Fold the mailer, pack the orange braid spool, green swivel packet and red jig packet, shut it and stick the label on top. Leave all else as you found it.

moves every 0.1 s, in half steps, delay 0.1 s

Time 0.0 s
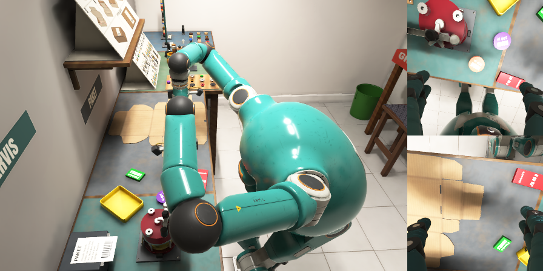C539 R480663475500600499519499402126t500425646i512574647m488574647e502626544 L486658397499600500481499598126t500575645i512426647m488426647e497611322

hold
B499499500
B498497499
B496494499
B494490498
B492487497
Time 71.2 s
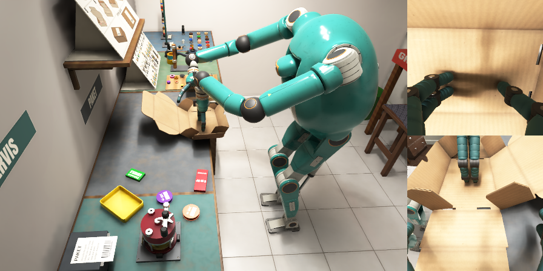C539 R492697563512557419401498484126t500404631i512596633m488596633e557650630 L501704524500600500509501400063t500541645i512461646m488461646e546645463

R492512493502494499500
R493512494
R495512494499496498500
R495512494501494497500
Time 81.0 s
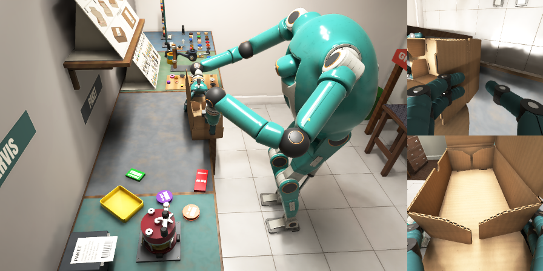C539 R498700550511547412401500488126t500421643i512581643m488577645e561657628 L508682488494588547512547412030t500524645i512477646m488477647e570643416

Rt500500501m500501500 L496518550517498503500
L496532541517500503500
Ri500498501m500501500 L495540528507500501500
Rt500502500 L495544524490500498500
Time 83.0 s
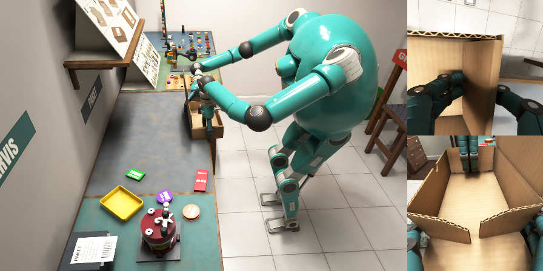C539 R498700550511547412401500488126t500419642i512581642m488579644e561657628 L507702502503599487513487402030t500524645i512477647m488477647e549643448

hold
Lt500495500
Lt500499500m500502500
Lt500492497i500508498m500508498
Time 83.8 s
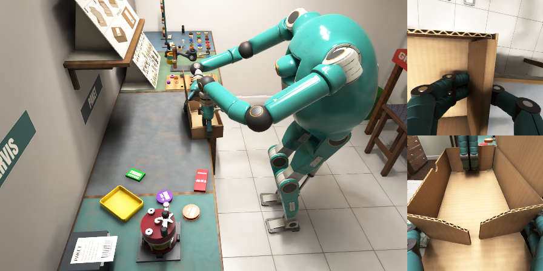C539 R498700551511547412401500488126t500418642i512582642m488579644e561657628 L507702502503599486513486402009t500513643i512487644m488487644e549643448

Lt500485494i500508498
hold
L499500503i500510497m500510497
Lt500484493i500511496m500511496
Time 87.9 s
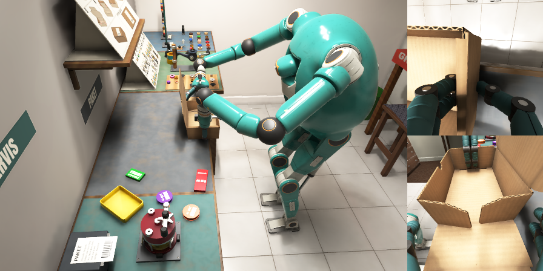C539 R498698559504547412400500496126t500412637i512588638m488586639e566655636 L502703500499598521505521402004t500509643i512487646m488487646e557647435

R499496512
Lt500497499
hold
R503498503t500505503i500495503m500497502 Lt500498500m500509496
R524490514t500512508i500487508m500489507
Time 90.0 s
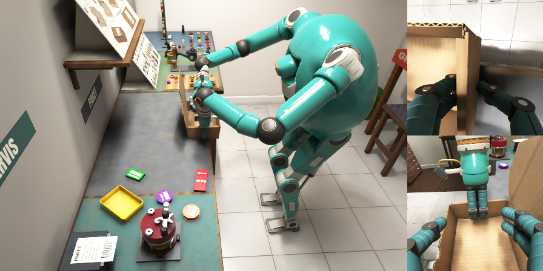C539 R503679517507547412400504495079t500450646i512546647m488546647e554653621 L502703500499598521505521402004t500509643i512487646m488487646e557647435

R501514434t500502499
R500514447t500503500i500503500
R503514462t500502500
R501508478
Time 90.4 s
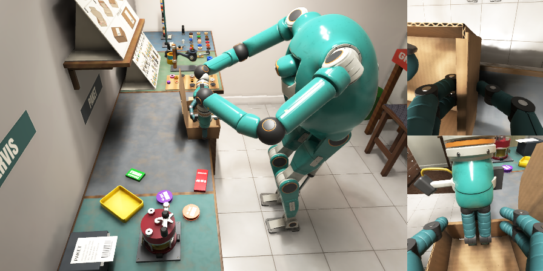C539 R503681502507547412400504495076t500451646i512544647m488545647e550654610 L502703500499598521505521402004t500509643i512487646m488487646e557647435

hold
hold
hold
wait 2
R498500501
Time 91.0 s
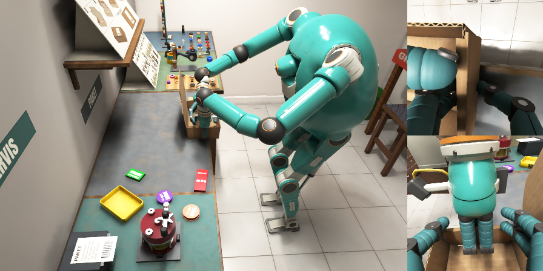C539 R503682500506547412400504495075t500453646i512545647m488545647e550654608 L502703500499598521505521402004t500509643i512487646m488487646e557647435

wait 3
R503506503 Lt500499500i500506497m500507497
R507514506 Lt500500501i500505497m500506497
R505520506 Lt500501501i500504498m500505498
R502520504 Lt500502501m500504498
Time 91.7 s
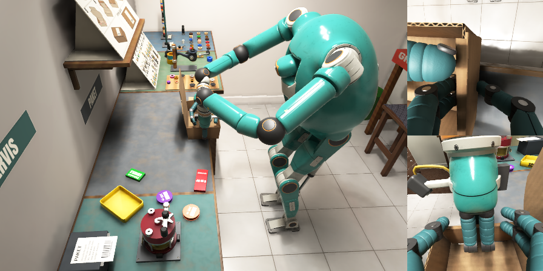C539 R504684500506547412400504495075t500453646i512545647m488545647e551655609 L502703500499598521505521402005t500509643i512487645m488487646e557647435

R500520500 L502508499
R500520500 L500510500i500503499m500503499
R500520504 Lm500502499
R501524506 Li500502500m500501500
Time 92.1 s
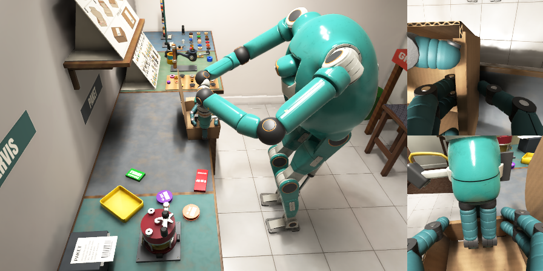C539 R504687501506546412400504495075t500453646i512545647m488545647e552657608 L502703500499598521505521402006t500511644i512487645m488488645e557647435

R499522507t500502500
R498520505t500503500
R498520505t500504500
hold
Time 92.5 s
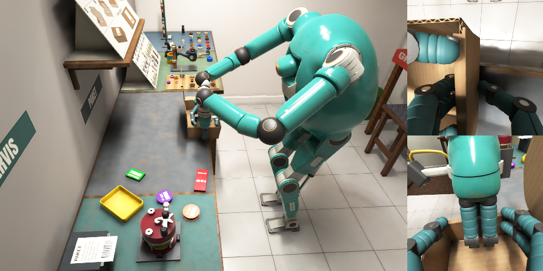C539 R504687501507545411400505495077t500451645i512545647m488545647e552658608 L502703500499598521505521402007t500511644i512487646m488488645e557647435

hold
R498526505t500505500
R498530505
R498536505t500506500
R499540507
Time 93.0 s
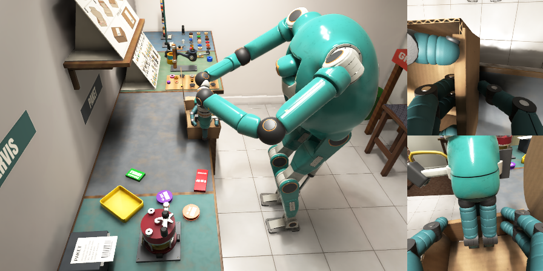C539 R504688501507544411400506495077t500451645i512545646m488545647e552658607 L502704500499598521505521402007t500511644i512487646m488488645e557647435

R501540506t500507500
Rt500508500
hold
Rt500508501
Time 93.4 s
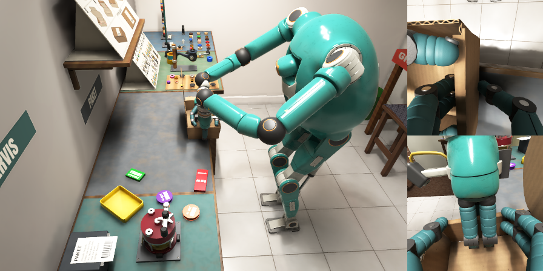C539 R504688501507543410400506495077t500451645i512546646m488545647e553658607 L502704500499598521505521402007t500512644i512487646m488488645e557647435

R499536507
R499524507t500509501
R499508507
R496492506e491482515
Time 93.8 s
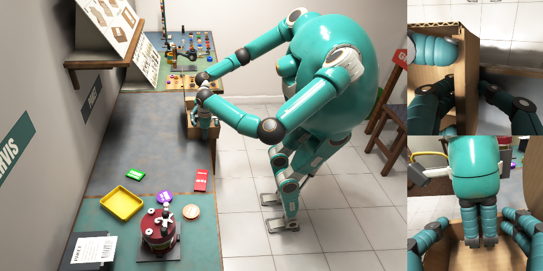C539 R504688501508544411400506494076t500453646i512547647m488545647e553658607 L502704500499598521505521402007t500511644i512487646m488488645e557647435

R495476502 L502502499500500500500
R497472493i500499500 L502502499
R502480486t500497500 Lt500499500
R500492489t500494500
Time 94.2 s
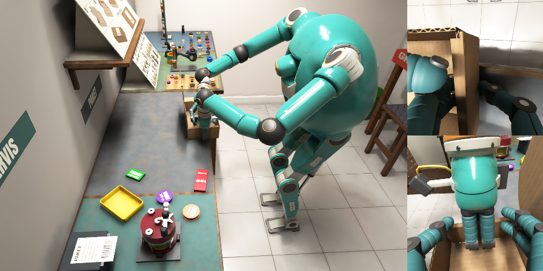C539 R504683501507547412400504495068t500460646i512546647m488545647e551655609 L502704500499598521505521402007t500512644i512487646m488488645e557647435

Lm500501500
R500502500 Lt500498500
hold
R500504500
R499508498500494500500 Li500503499
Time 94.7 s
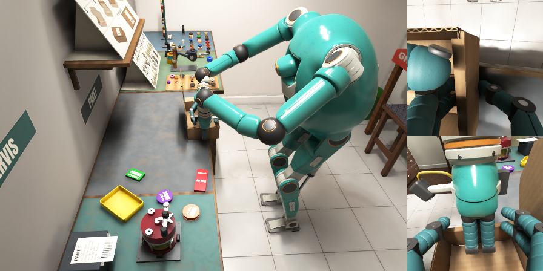C539 R504682500506547412400504495074t500454646i512546647m488545647e550654609 L502704500499598521505521402007t500512645i512487646m488488646e557647435

R499512498500490500500 Lt500498499m500502499
R500514500500492500500
R501516502
R502514499
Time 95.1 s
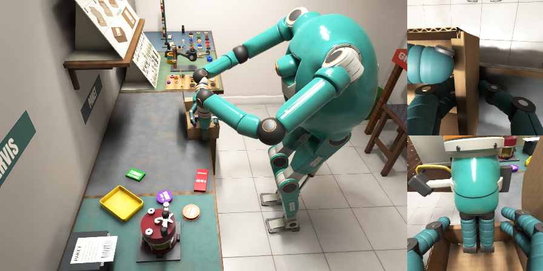C539 R503684500510547412401503490074t500454646i512546647m488545647e550654606 L502704500499598521505521402007t500512645i512487646m488488646e557647435

R502514499
hold
Rm500501501
R503512501
R502504499
R503498497m500502501
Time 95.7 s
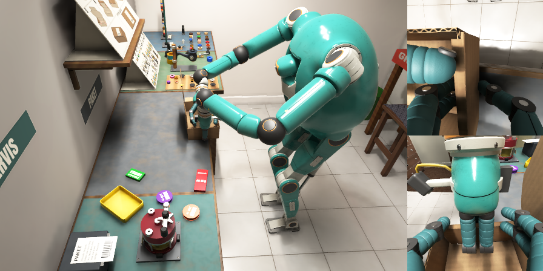C539 R503684500510546412401502490074t500454646i512546647m488545646e550655606 L502704500499598521505521402007t500512645i512487646m488488645e557647435

R502500495
R500506496m500501500
R499514498 L500504500
R500520500 L500508500t500497499m500500501
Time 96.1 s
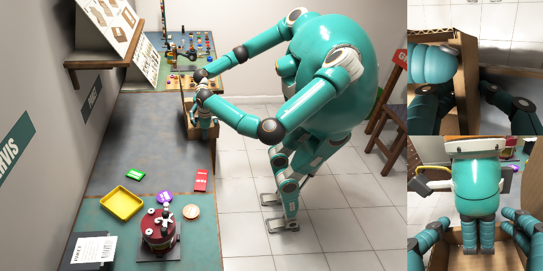C539 R504684499510547412401503490074t500454646i512546647m488545647e549655606 L502704500499598521505521402007t500512645i512487646m488489645e557647435

R503526501
R503532503
R502536505m500502501
R501540508
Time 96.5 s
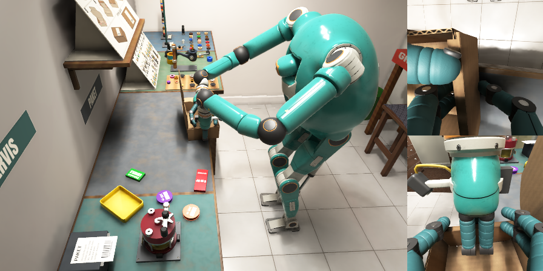C539 R504685499509545411400500490074t500454646i512546647m488545646e550656605 L503704500499598521505521402007t500511644i512487646m488488646e557647435

hold
R499516503t500501500
hold
hold
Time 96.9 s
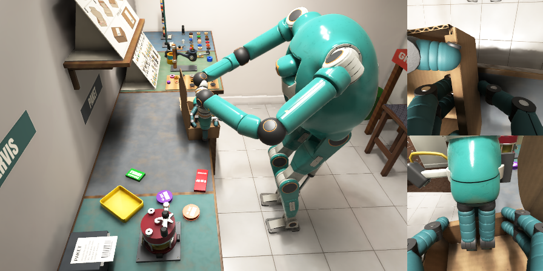C539 R504688500511546412401504490077t500452646i512546647m488547647e551657605 L503704499499598521505521402006t500511644i512486646m488488646e557647435

R500502504i500499500 Lt500495499i500507498m500504498
R501488506t500505500i500496500m500497500 Lt500491497i500510497m500507497
R498470505t500506500i500495500m500495500 Lt500489496i500512496m500509497
R498458501t500506500m500494500
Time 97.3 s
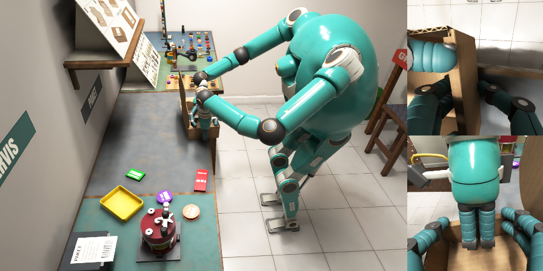C539 R504687500511547412401504490074t500454646i512545647m488547647e551656606 L503705500499598521505521402005t500510644i512486646m488489646e557648435

R499470498t500497500i500502500m500501500 L499502498500502500500m500509496
L497502499500504500500
L498502501500504500500
Ri500502500 L498502501500504500500
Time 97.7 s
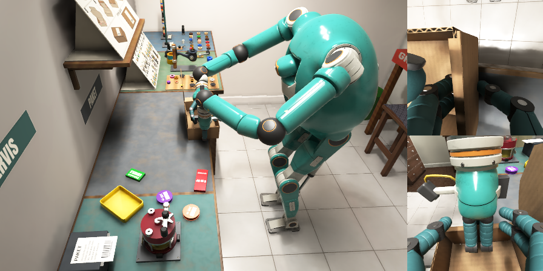C539 R504681500511547412401503490071t500455646i512543647m488544647e549654607 L502705499500598521504521402004t500510644i512487646m488489646e557647435

L500502500500504500500
L500500500500504500500
L500500500500506500500
hold
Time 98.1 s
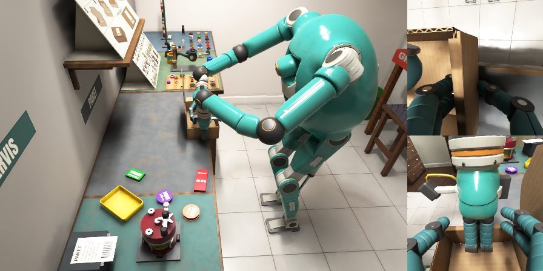C539 R504681500511547412401503490074t500453646i512545647m488545647e549654607 L502705500500598521501521402004t500510644i512487646m488489646e557647435

L500502500
hold
hold
R499502512500506500500t500502500i500498500m500499500 Lt500495498i500505498m500505498
